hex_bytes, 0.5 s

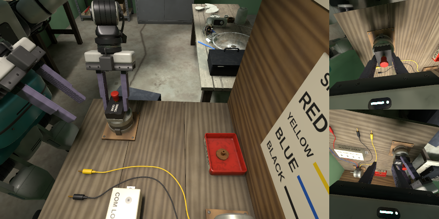R -226 323 310, 56 83 -3, 5 0 100, 55. L -156 413 399, -2 93 -36, 100 0 -6, 50. Base. Camera 516, -1 73 68, 100 1 0

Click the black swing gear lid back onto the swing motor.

800800800800800800917800800800800800800778800800800
